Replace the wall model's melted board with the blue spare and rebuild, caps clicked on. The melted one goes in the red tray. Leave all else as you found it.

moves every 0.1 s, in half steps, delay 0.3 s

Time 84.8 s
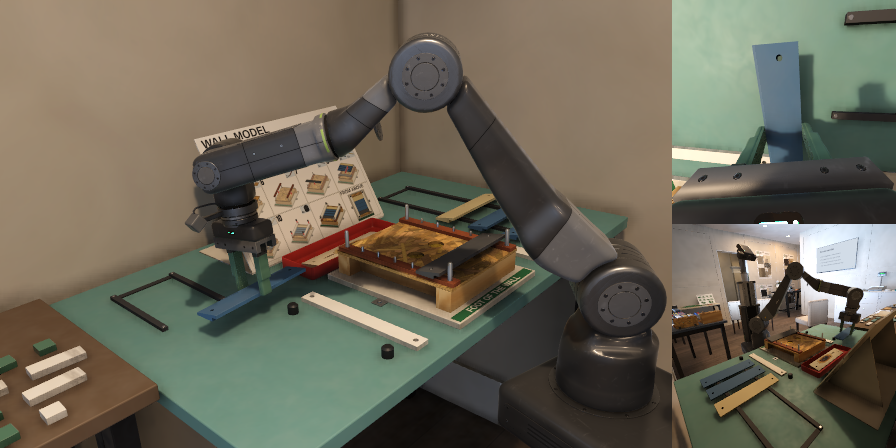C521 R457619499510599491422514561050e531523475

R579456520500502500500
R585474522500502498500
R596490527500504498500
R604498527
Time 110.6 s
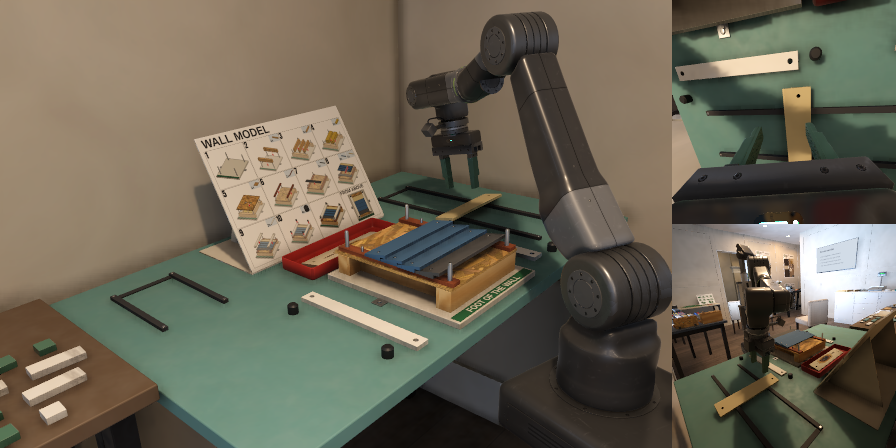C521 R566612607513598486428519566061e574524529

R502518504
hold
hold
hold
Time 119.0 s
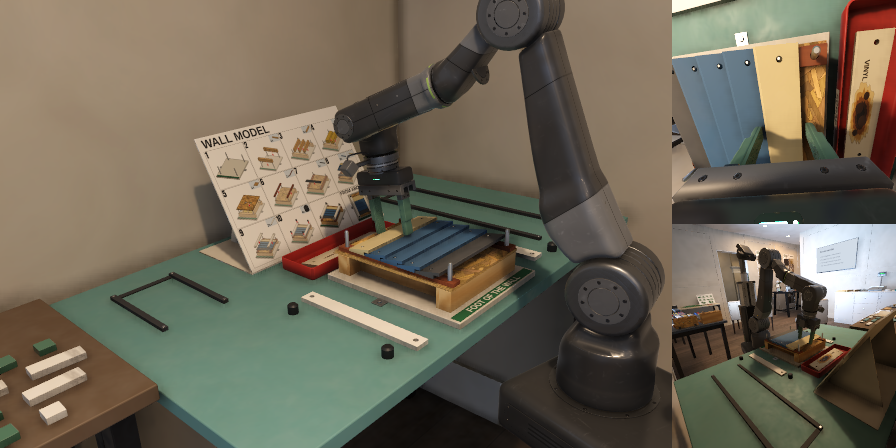C521 R520612542514598487428519566061e565507490

R545488515502466502500
R547500515502464504500
R547502515502464504500
R547502515502464504500
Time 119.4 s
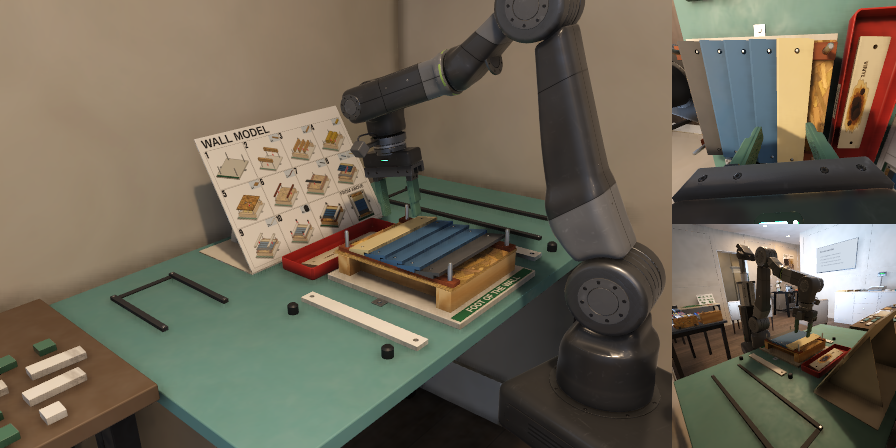C521 R525604543514599491419517556059e571505486

R547502515502464504500
R545502513502464504500
R545504513502464504500
R545504515502464504500
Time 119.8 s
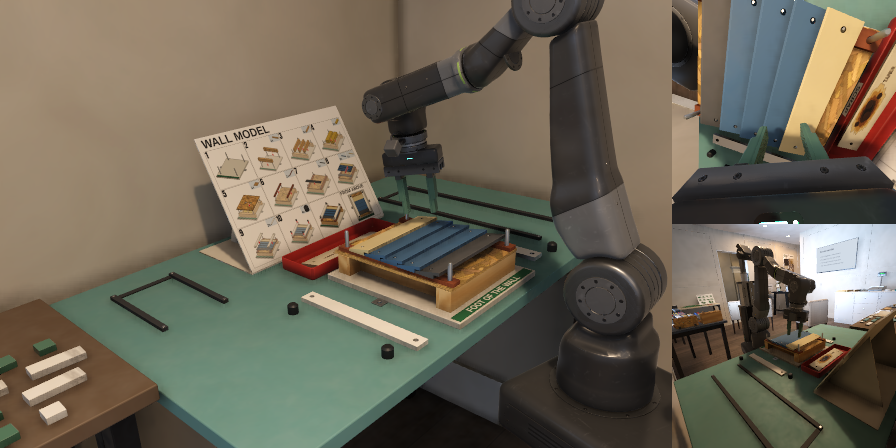C521 R535604547513599495406514532046e577503484

R545502515500464504500
R545502515500464504500
R545502513502464504500
R545504513500464502500
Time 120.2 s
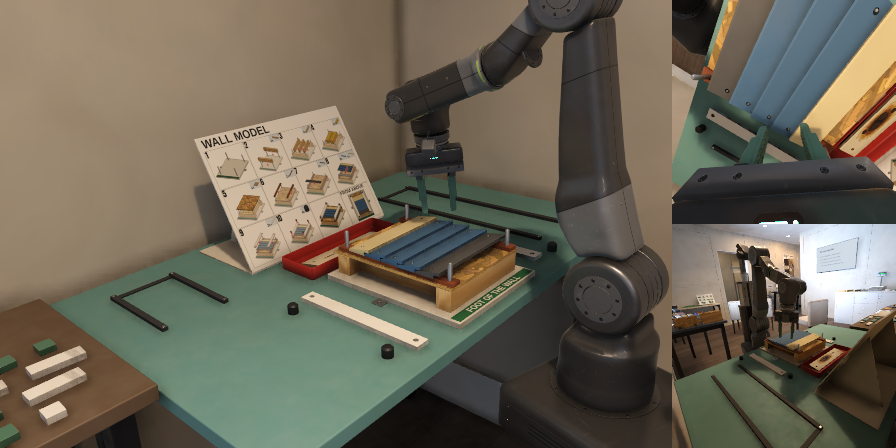C521 R545605550510599500401510506046e582501482

R545502513500464502500
R545502513500464504500
R545504513498464504500
R545510515498464504500
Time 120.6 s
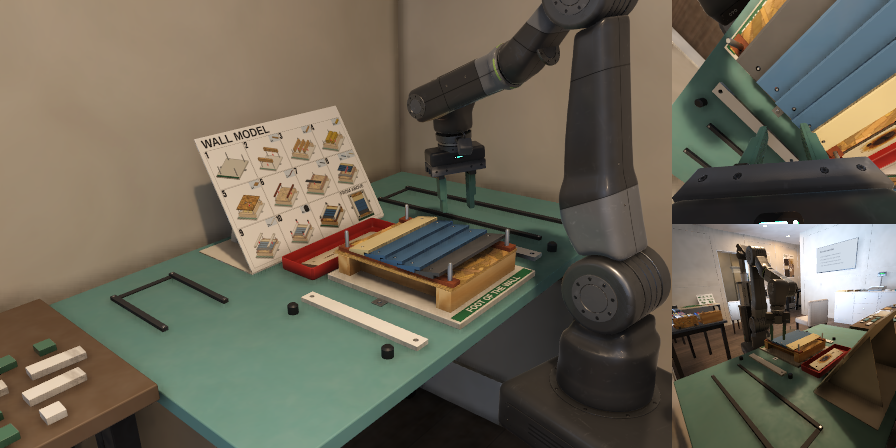C521 R554606553507600502403507478046e586501481

R545520513498464504500
R545536513498464502500
R543550513498464502500
R539554513498466502500
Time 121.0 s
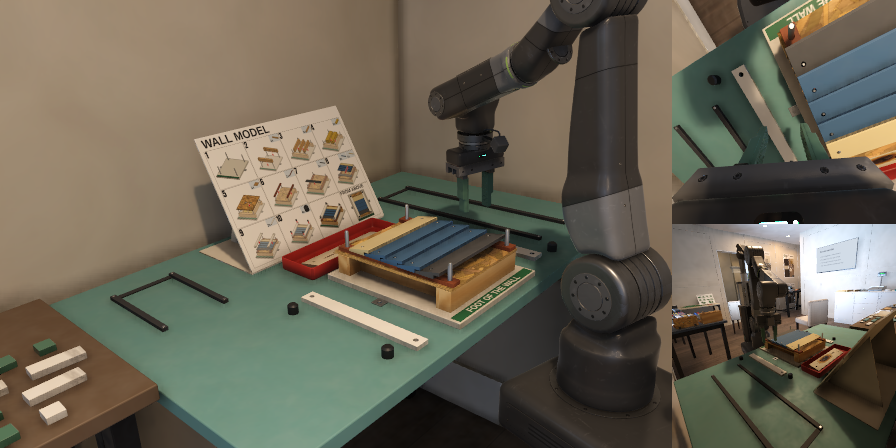C521 R564607557503600502412504453046e589500481

R533548508500474502500
R520534503500486502500
R508522501500494500500
hold
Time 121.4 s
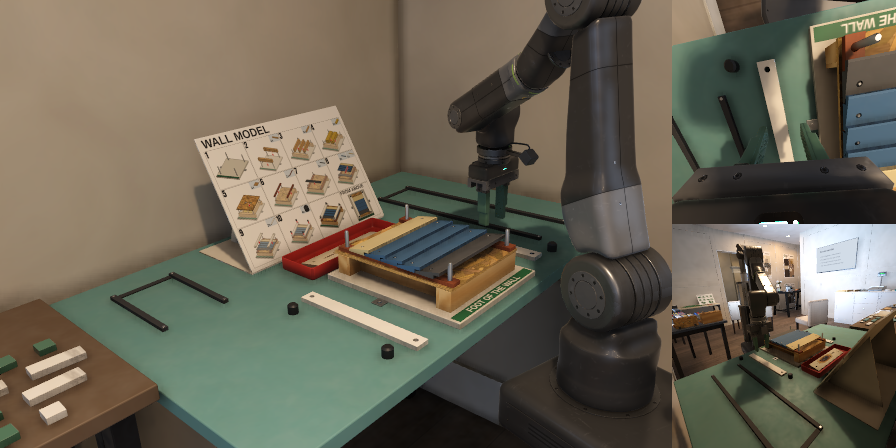C521 R573615559501600500426501433046e588502488

hold
hold
hold
hold
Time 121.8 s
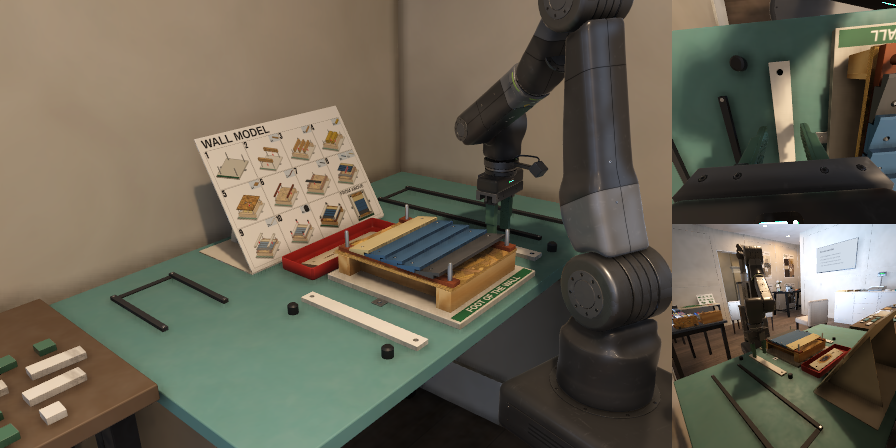C521 R576622560500600500433500426046e587503492

hold
hold
R498500498
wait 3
R500510500
R498522500
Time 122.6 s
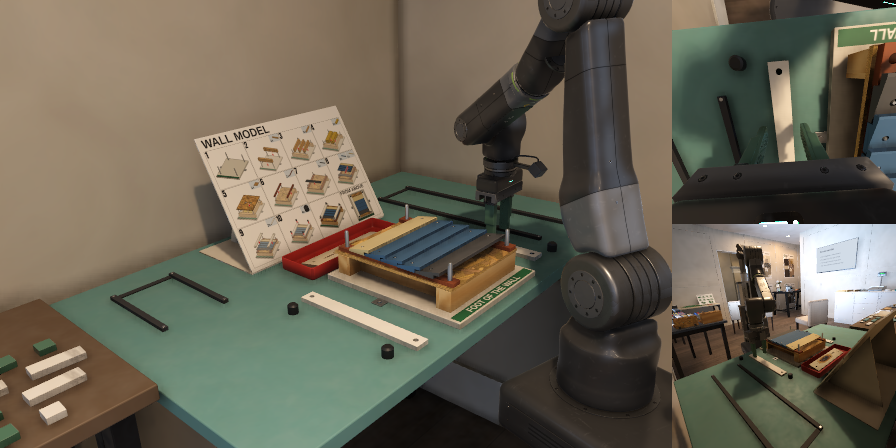C521 R576622560500600500433500426046e587503491

R498532500500502500500
R498534500
R500528498
R500516498500500500460
R500506500500500500460
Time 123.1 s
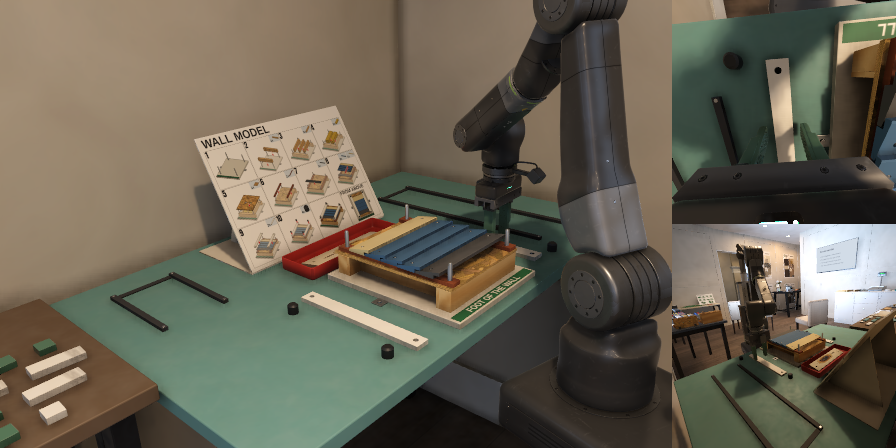C521 R576626560500600500432500426046e586504495

R500502500500500500460
hold
R502500498500500500471
hold
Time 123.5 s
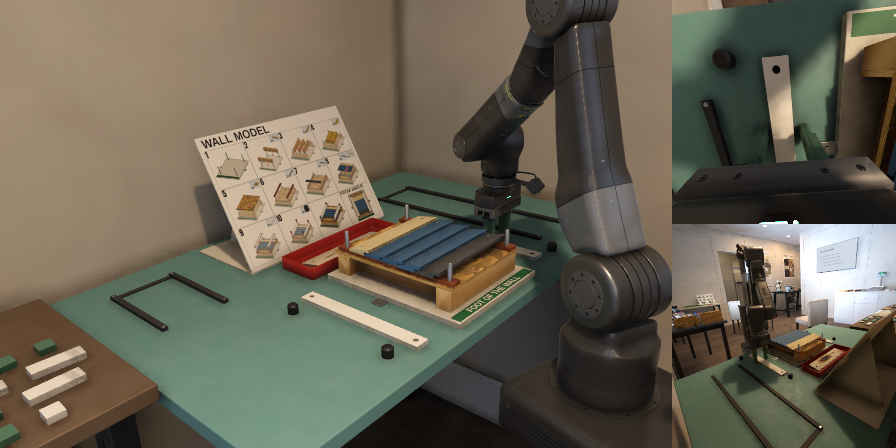C521 R575631560500600500432500427046e584505498

R500500498
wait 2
R500488498
R496472494
R485452483
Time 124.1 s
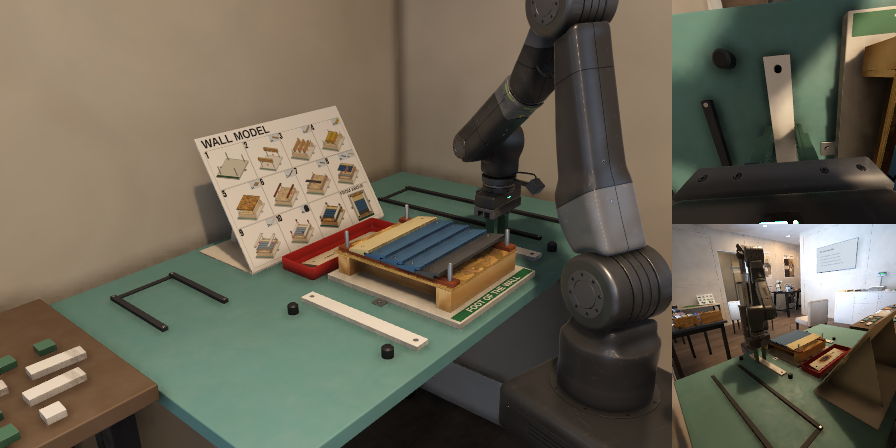C521 R576631560500600500432500427029e585505498

R476434470
R469420462
R465414459
R465416459
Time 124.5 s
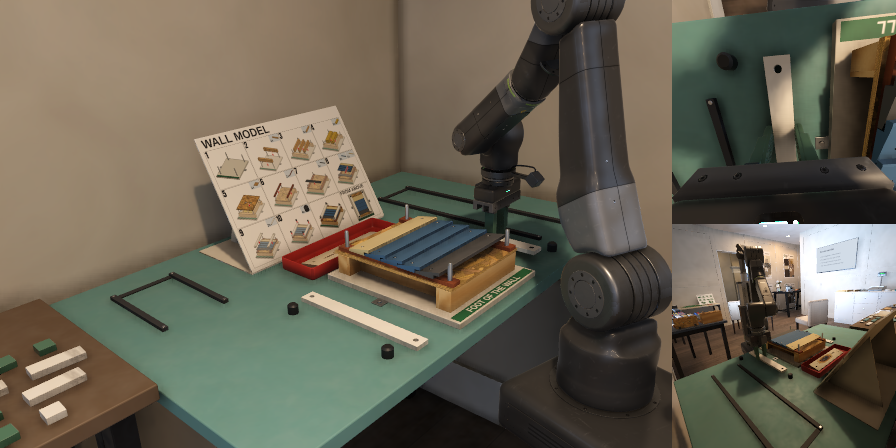C521 R575627560500600500432500427029e586503493

R465422459
R465442459
R465466461
R468498464
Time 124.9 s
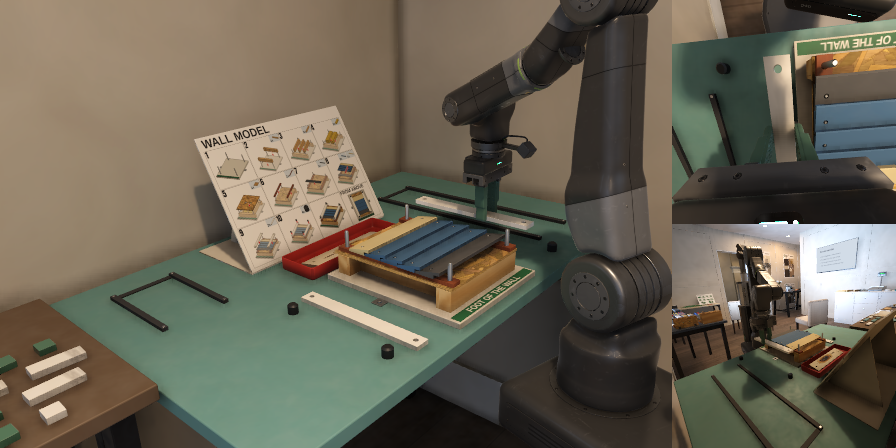C521 R568610552501600500432501427029e592500476

R474524468
R483530483
R492522493
R500512498
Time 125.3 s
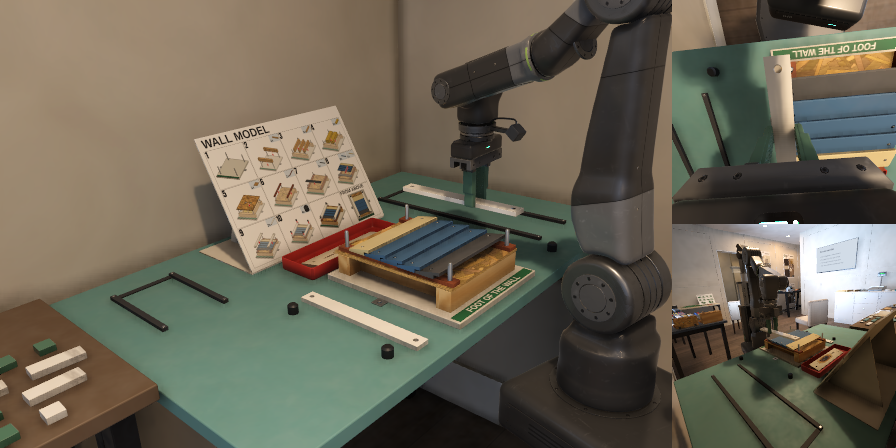C521 R560600542501600500432501427029e596499469

hold
R500500500500498500500
R500498500
hold
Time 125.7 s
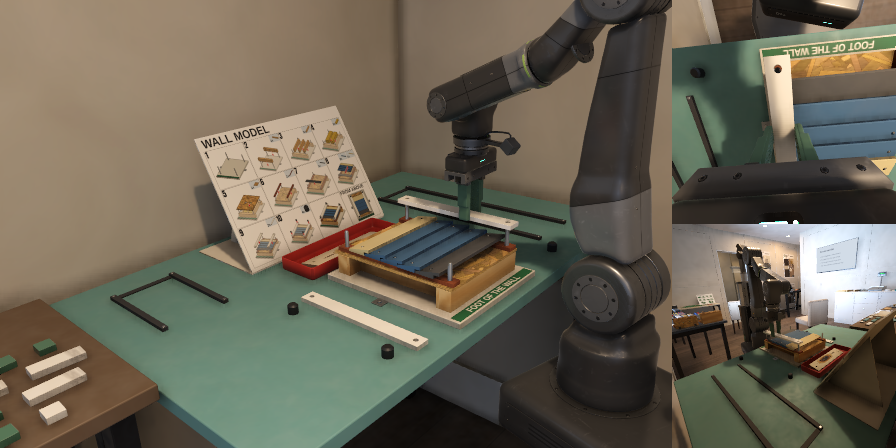C521 R557605540500600500432500427029e594499470

hold
hold
R500502500
R500506502
R500512502
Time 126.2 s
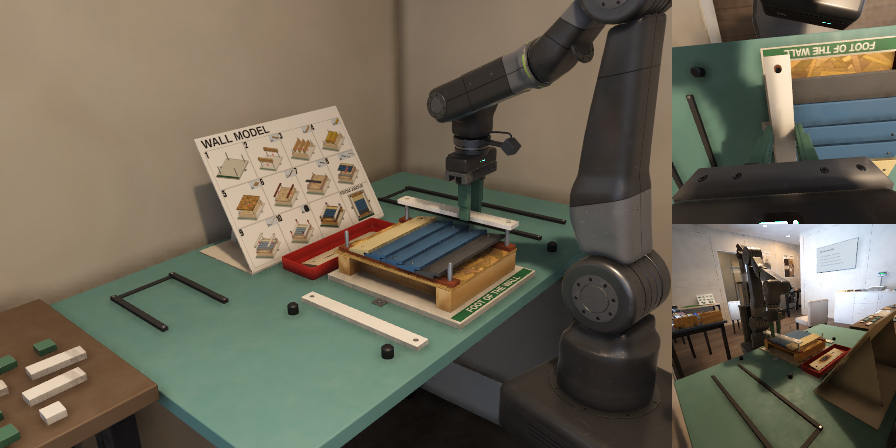C521 R557605540500600500433500426029e594499470

R500514500
R500516500
R500516500
R500516498
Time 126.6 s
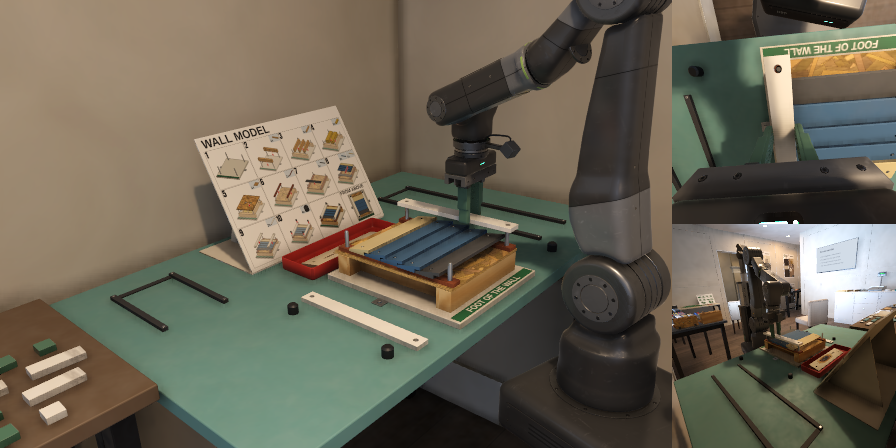C521 R557607540501600500433500426029e593499471

R500512498
R500506500
hold
hold
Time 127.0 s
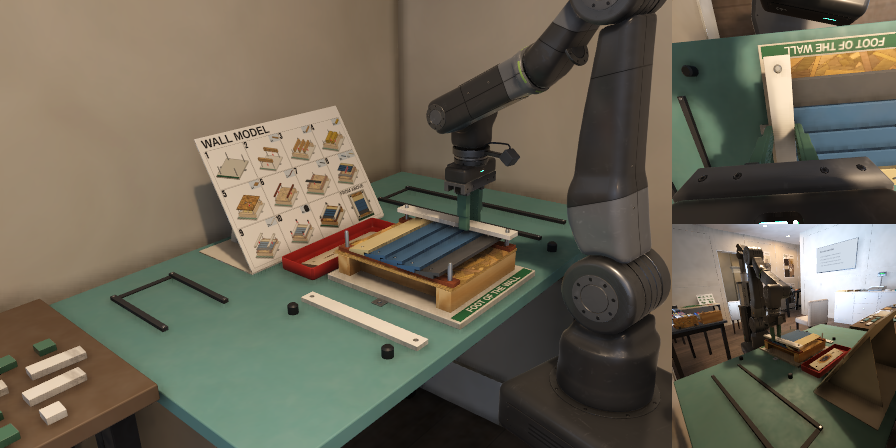C521 R557611540501600500432500426029e592499473

R500500500500500500517
hold
hold
hold
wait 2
